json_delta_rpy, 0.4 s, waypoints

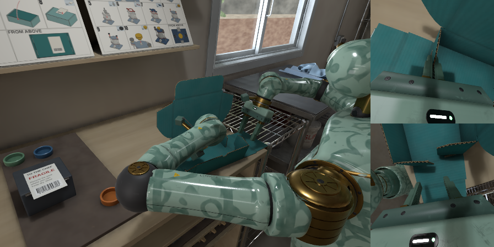R 464 -113 61, 6 37 -93, 99 -16 0, 56. L 553 162 29, 61 -1 -79, -2 -100 0, 2. Base. Camera 56 618 521, 64 -61 -47, -67 -74 5

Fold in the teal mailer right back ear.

{"right": {"position": {"x": -38.3, "y": 61.9, "z": -20.0}, "rotation": {"roll": -0.2, "pitch": 6.5, "yaw": -17.4}, "grip": 0.62}, "left": {"position": {"x": 1.0, "y": 0.6, "z": -5.6}, "rotation": {"roll": 0.0, "pitch": 1.2, "yaw": -0.3}, "grip": 0.00}, "base": {"forward": 0.4, "left": 0.6, "turn_left": 0.0}}
